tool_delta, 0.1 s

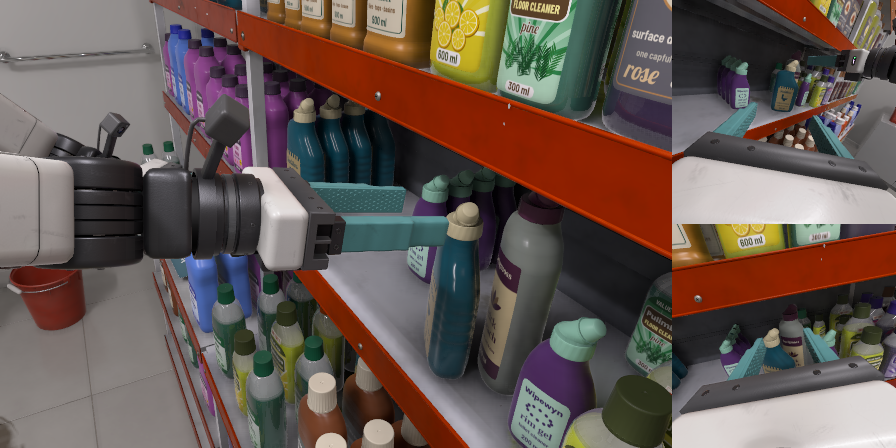R 70 209 403, 93 16 33, 35 -7 -93, 66. L -141 301 575, 94 10 -34, -34 0 -94, 90. Camera 431, 1 48 88, 100 -2 0

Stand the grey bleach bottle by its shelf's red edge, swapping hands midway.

R510505524488509507500 L500500500
